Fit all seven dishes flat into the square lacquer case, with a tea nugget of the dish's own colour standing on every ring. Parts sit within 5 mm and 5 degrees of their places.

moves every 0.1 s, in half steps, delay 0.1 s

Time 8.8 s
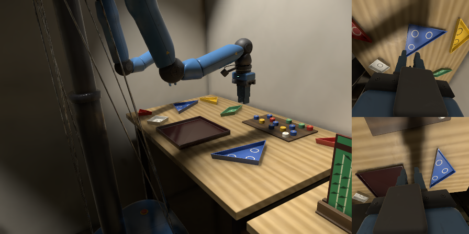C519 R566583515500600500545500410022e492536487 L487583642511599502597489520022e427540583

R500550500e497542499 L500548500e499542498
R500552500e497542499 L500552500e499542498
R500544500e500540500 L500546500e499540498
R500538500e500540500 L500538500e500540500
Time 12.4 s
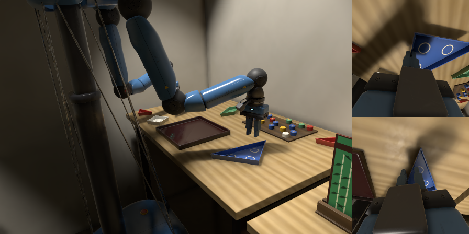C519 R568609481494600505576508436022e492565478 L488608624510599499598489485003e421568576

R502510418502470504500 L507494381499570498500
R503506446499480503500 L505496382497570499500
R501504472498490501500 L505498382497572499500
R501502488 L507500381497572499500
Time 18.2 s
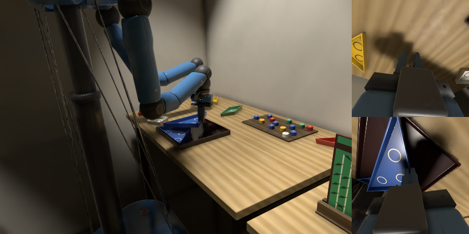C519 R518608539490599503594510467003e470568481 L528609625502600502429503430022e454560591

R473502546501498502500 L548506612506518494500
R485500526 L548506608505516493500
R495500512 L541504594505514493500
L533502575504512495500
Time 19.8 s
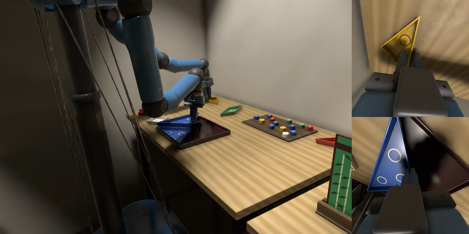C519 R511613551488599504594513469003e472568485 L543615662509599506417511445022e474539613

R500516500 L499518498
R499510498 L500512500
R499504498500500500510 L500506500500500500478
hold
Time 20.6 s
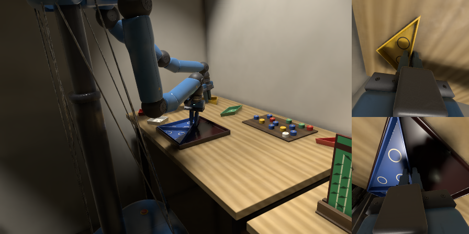C519 R511618551488599504594513469013e471568484 L543620662510599506417511445008e475537614

R500496500 L500496500
R500480500 L500476500
R501464497 L499456498
R509462491 L498450488500502500500
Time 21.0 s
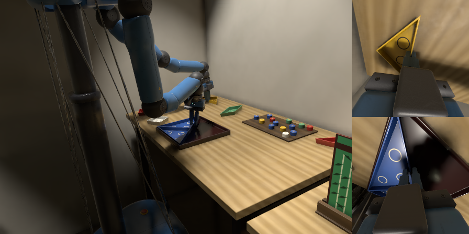C519 R511616551488599504594513469013e472568484 L543618662510599506417511445002e475538614

R519470481499504498509 L497454472500506500500
R543480457498508496500 L494470442500512500500
R567488435497510495500 L492486412500518500500
R584492419497512495500 L489494390500522500500
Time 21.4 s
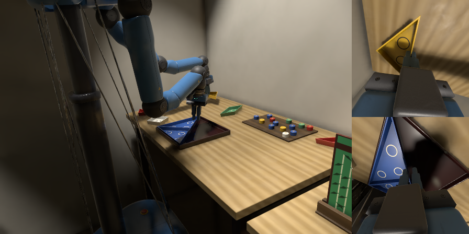C519 R516609546489599504593512466014e472568484 L543609655510599505415511449002e470545608

R593494410497512495500 L491492380500522500500
R595498406496512493500 L489494377500524500500
R596502408495514491500 L486496376500524500500
R596506408495514491500 L486496376498524501500
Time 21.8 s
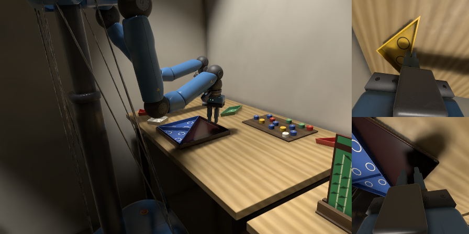C519 R536608527493600503590508457022e475568483 L540607630511599504407512465002e461556594

R594508409496514493500 L489496377498524501500
R580510421497512495500 L491498376500524500500
R565510438495508496500 L490500374500524500500
R542506460495506496500 L488500375498524501500
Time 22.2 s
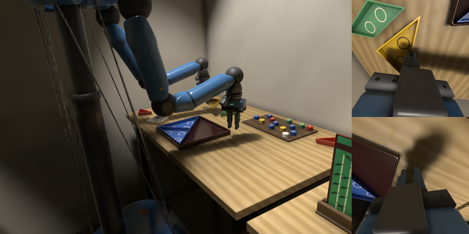C519 R555610508498600502586503448022e482567483 L537607603511599503402512482002e454561583

R523502479 L487500378497524499500
R509500491 L487502378499524498500
L487502378500524500500
L489502377498524501500
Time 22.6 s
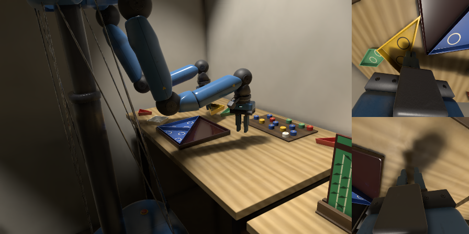C519 R562611502499600500584501446022e486566483 L535607575512599500401512501002e449563575

L489504377498524501500
L489506377499524498500
L490506379499524498500
L490504396498520501500
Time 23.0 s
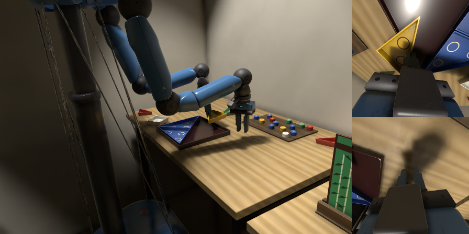C519 R562611502500600500584500446022e486566483 L532608548511599498402511519002e448563568

L493502418498516501500
L495502448499510498500
L499500473499506498500
L499498489
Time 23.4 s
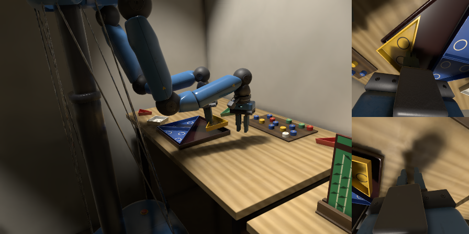C519 R562611502500600500584500446022e486566483 L530609530511599497406511531002e450562562

hold
hold
hold
L500512500
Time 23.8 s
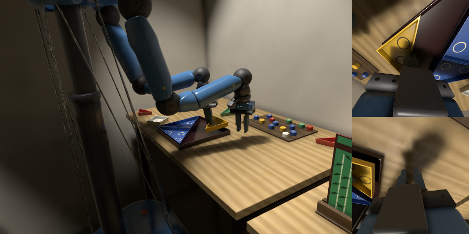C519 R562611502500600500584500446022e486566483 L530609528511599496406512532002e450562561

L502522499501498502500
L502526499
L500526500
L498524501
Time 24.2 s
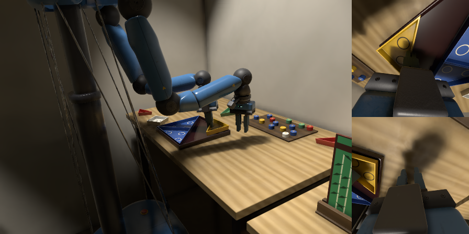C519 R562611502500600500584500446022e486566483 L530614528510599497406511531002e451562561

L498518501
L500510500
L500506500502500499510
hold
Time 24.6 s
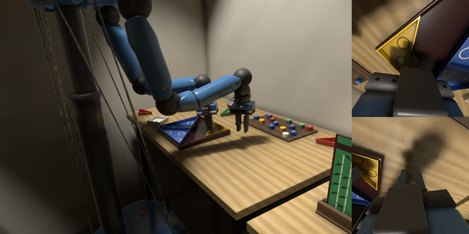C519 R562611502500600500584500446022e486566483 L530618528510599497406511531002e450562561

hold
L499502498500500500500
R500500500
hold
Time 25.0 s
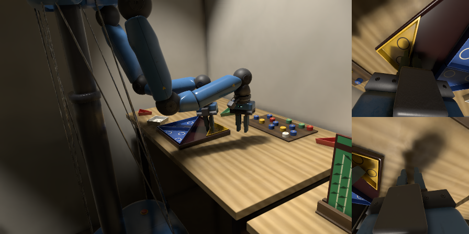C519 R562611502500600500584500446022e486566483 L530618528510599497406511531012e451562561

L500496500
L500480500
R499500503 L499464503
R500498521501500497500 L495462512500498500500
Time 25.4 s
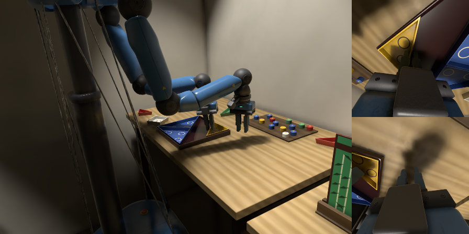C519 R562611502500600500584500446022e486566483 L530615528510599497406511531012e451562561

R502496542503500496500 L490470524500494500510
R502492572506500494500 L480482552500486500500
R502490598507500492500 L469490578500480500500
R501492617506500490500 L459494597500476500500
